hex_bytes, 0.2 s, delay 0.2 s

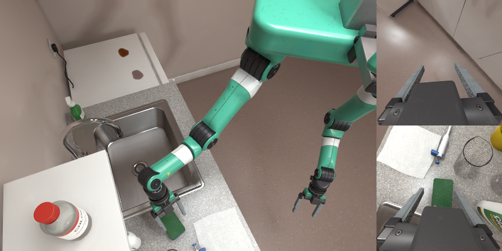R -52 925 158, 28 90 -35, -79 1 -61, 80. L 564 1158 233, -11 88 -47, -97 0 23, 80. Base. Camera 1909, 0 85 53, 100 0 0

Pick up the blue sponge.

7AB8058AC800800800000800800800800800800000800800800
